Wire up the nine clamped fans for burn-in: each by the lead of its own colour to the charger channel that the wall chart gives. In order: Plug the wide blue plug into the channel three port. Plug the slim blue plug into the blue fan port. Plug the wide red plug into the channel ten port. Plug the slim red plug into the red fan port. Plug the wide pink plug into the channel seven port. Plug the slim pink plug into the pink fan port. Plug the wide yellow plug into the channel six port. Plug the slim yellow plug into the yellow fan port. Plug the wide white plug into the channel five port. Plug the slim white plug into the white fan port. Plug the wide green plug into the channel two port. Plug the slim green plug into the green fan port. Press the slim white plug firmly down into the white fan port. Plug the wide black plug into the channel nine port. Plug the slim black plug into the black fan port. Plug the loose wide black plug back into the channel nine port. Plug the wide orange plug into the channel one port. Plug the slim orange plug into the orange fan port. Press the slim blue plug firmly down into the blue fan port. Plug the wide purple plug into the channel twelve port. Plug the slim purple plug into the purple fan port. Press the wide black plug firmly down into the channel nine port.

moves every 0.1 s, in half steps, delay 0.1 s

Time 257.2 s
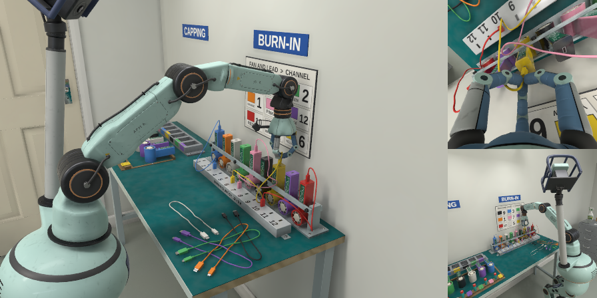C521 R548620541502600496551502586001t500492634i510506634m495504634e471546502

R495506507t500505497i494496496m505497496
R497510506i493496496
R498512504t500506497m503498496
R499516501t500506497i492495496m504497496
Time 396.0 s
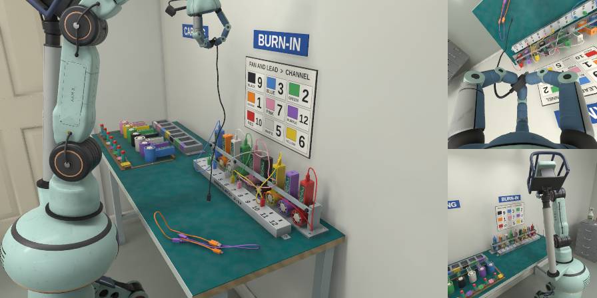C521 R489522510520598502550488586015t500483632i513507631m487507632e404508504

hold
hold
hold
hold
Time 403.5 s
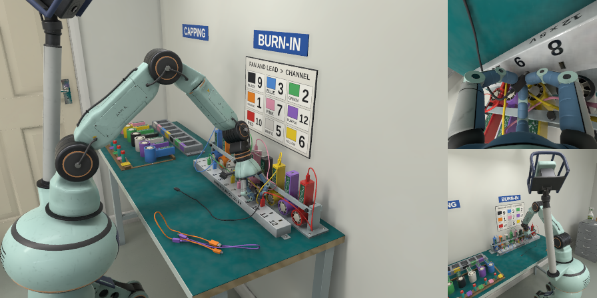C521 R526657533529592474557506582015t500483632i512507631m488508632e451538525

R498502504494500514500t500505498m506496496
R498500507495500515500i496497497m507495496
R498498510497500514500i496497497
R497498514498500513500t500505498
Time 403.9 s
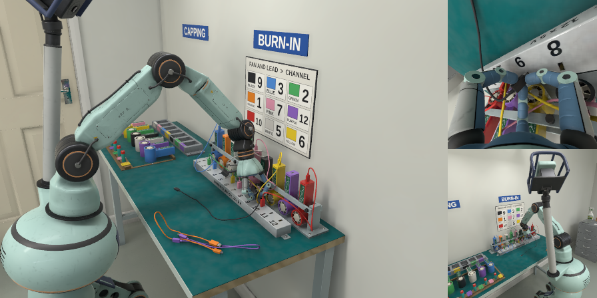C521 R526657534520593470556514582014t500483632i512507631m488508632e454541527

R495498513500500508500t500505498
R495498510501500504500
R497498508t500505498i499500500m507493495
R497500506501500501500
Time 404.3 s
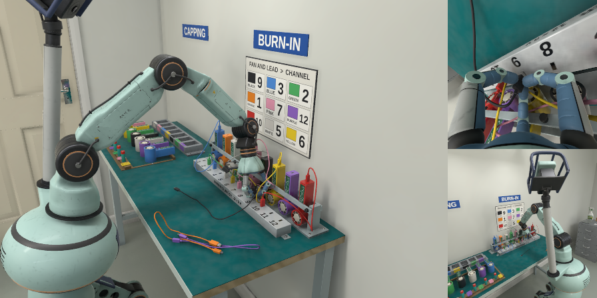C521 R525656536514594470555518582011t500484632i508504628m489509633e455543528

hold
hold
R499502501t500507496i498499499m510492493
R501504501t500511494i494496496m514490489
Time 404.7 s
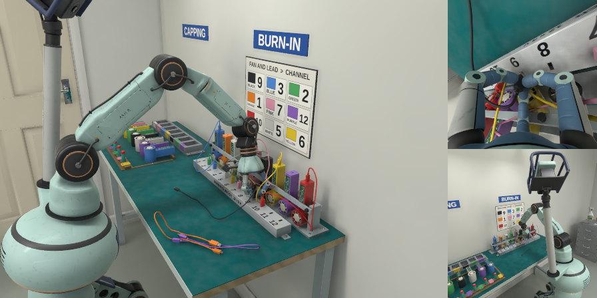C521 R525656537513595470555518582010t500484632i507504628m489509633e455543528

R501504501500494500500m514489489
R499506501500490500500i494496495
R497506500501496499500t500512493m515489488
R497508500501506499500
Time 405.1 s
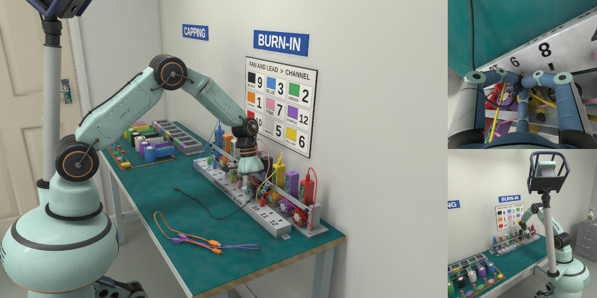C521 R525656537514594470552518583010t500484633i507504628m489509633e454543528

R497508500500512500500
R497510503500514503500
R497512503501506501500
R499512501500494500500
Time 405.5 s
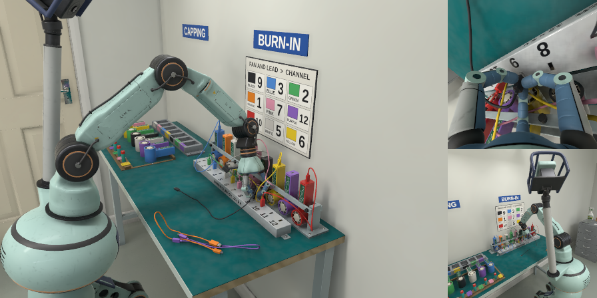C521 R525657537513595470557518580009t500484633i506504628m488509634e455543528

hold
hold
R499510501501496501500t500513492i493495495m518488485
R499510501501492501500t500516489i489493491m521486481
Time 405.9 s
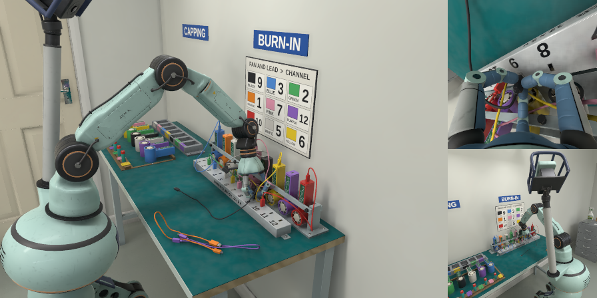C521 R525657537514594470555518582009t500484632i506504627m488509634e455543528

R499512501
R497512503500500500500t500517489m522486480
R497512503500508500500
R497512503500512500500
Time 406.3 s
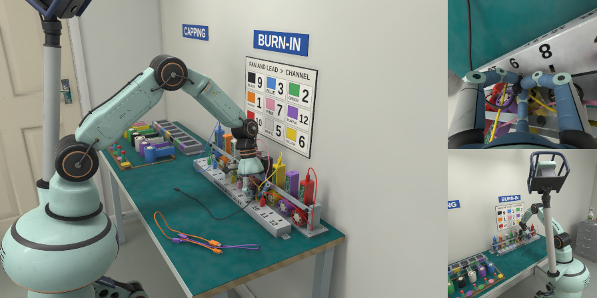C521 R525657537514595471552518583009t500484633i505503627m488508634e455543528

R497514503501506501500
R497514503501498501500
R497512503
Ri490494493
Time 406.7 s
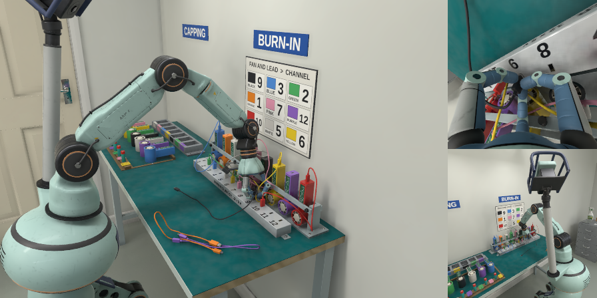C521 R525658536513595470555518581008t500484633i504503626m487508634e455544528

Rt500513491i495497497m517490486
R497510503t500503496i505503503m505497494
Rt500497499i513507506m496502498
Rt500496500i514508507m494503499
